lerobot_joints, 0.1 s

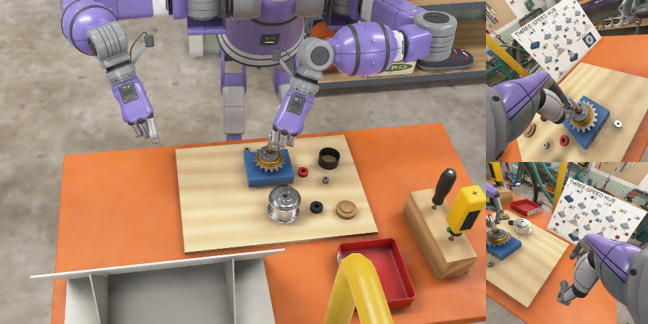R joints 140 87 -89 113 100 -67 21, 474 -324 158, -5 26 -97, 98 18 0, 33, tips 15 14 109, 15 81 110, 6 43 74, -10 40 66. L joints 135 29 -91 113 71 -67 69, 500 -45 122, -5 -13 -99, -92 40 0, 1, tips 15 -36 124, 16 -59 125, 7 -44 64, -10 -42 58. Torso joints 330. Camera 1424 -242 1119, -66 8 -75, 10 99 2
{"right_j1.pos": 140.0, "right_j2.pos": 87.5, "right_j3.pos": -88.8, "right_j4.pos": 112.7, "right_j5.pos": 100.0, "right_j6.pos": -67.0, "right_j7.pos": 21.2, "right_grip.pos": 34, "right_thumb_x.pos": 15.0, "right_thumb_y.pos": 13.9, "right_thumb_z.pos": 109.3, "right_index_x.pos": 15.2, "right_index_y.pos": 80.6, "right_index_z.pos": 110.3, "right_middle_x.pos": 6.1, "right_middle_y.pos": 43.4, "right_middle_z.pos": 73.8, "right_ring_x.pos": -9.9, "right_ring_y.pos": 40.3, "right_ring_z.pos": 65.6, "left_j1.pos": 135.0, "left_j2.pos": 29.2, "left_j3.pos": -90.6, "left_j4.pos": 113.4, "left_j5.pos": 70.9, "left_j6.pos": -67.4, "left_j7.pos": 69.5, "left_grip.pos": 1, "left_thumb_x.pos": 15.0, "left_thumb_y.pos": -35.5, "left_thumb_z.pos": 124.4, "left_index_x.pos": 15.7, "left_index_y.pos": -59.3, "left_index_z.pos": 125.2, "left_middle_x.pos": 6.9, "left_middle_y.pos": -44.5, "left_middle_z.pos": 64.1, "left_ring_x.pos": -10.2, "left_ring_y.pos": -41.8, "left_ring_z.pos": 57.7, "t1.pos": 329.6}

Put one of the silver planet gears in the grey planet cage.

{"right_j1.pos": 140.0, "right_j2.pos": 87.5, "right_j3.pos": -88.8, "right_j4.pos": 112.8, "right_j5.pos": 100.0, "right_j6.pos": -67.0, "right_j7.pos": 21.2, "right_grip.pos": 35, "right_thumb_x.pos": 15.0, "right_thumb_y.pos": 13.7, "right_thumb_z.pos": 109.4, "right_index_x.pos": 15.2, "right_index_y.pos": 80.6, "right_index_z.pos": 110.4, "right_middle_x.pos": 6.1, "right_middle_y.pos": 43.4, "right_middle_z.pos": 73.9, "right_ring_x.pos": -9.9, "right_ring_y.pos": 40.5, "right_ring_z.pos": 65.2, "left_j1.pos": 134.8, "left_j2.pos": 29.1, "left_j3.pos": -90.7, "left_j4.pos": 113.5, "left_j5.pos": 70.6, "left_j6.pos": -67.3, "left_j7.pos": 69.7, "left_grip.pos": 0, "left_thumb_x.pos": 16.0, "left_thumb_y.pos": -42.4, "left_thumb_z.pos": 122.3, "left_index_x.pos": 16.7, "left_index_y.pos": -52.7, "left_index_z.pos": 123.2, "left_middle_x.pos": 6.9, "left_middle_y.pos": -44.4, "left_middle_z.pos": 64.0, "left_ring_x.pos": -10.2, "left_ring_y.pos": -41.4, "left_ring_z.pos": 58.0, "t1.pos": 329.6}
